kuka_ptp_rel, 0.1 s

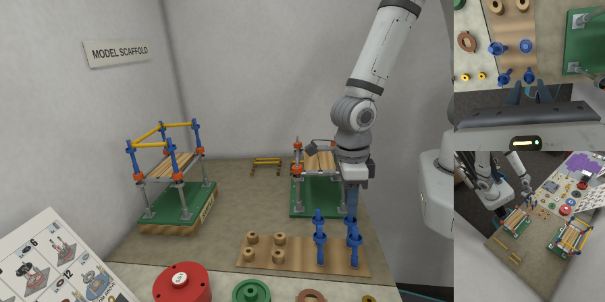R joints -44 19 134 0 27 29, 325 253 929, 0 0 -100, 26 -96 0, 32. Torso joints 528. Base. Camera 262 864 1317, 50 -79 -35, -86 -49 -14

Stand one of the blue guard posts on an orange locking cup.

PTP_REL {A1 0.00, A2 1.06, A3 0.11, A4 -0.02, A5 -1.18, A6 0.03}
